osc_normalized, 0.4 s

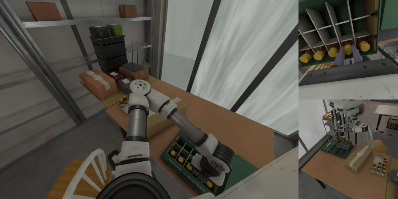R 276 -285 96, -1 0 -100, -89 -45 1, 24. Base. Head -21 41. Camera 249 -29 668, 70 -26 -66, -35 -94 0

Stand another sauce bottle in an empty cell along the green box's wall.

[-0.003, 0.001, -0.004, 0.000, 0.000, 0.000, 0.38, 0.000, 0.000, 0.000, 0.000, 0.000]
